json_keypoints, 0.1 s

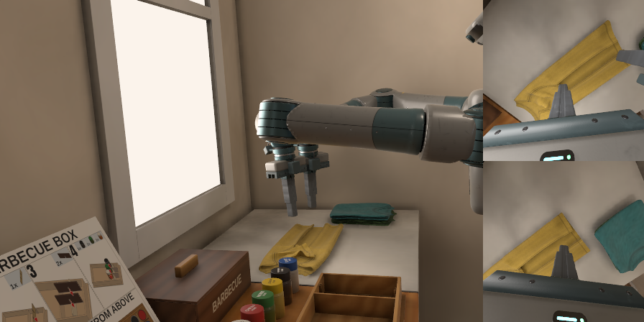R 650 -103 885, 2 -6 -100, -52 -85 4, 0. L 637 58 895, -7 -2 -100, -28 -96 3, 0. Base. Camera -82 1342 1258, 57 -81 -13, -82 -56 -8
{"right": {"points": [647.2, -95.0, 1004.6, 654.8, -94.2, 884.4, 644.3, -111.2, 885.3]}, "left": {"points": [644.7, 59.8, 1014.4, 633.9, 48.3, 895.0, 639.5, 67.5, 894.3]}, "base": [0.0, 0.0, 0.000]}

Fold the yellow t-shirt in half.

{"right": {"points": [646.7, -96.0, 1004.8, 655.3, -93.7, 884.5, 643.1, -113.7, 885.6]}, "left": {"points": [644.0, 58.7, 1014.7, 632.9, 46.0, 895.3, 639.2, 67.7, 894.6]}, "base": [-10.8, 17.7, -0.061]}
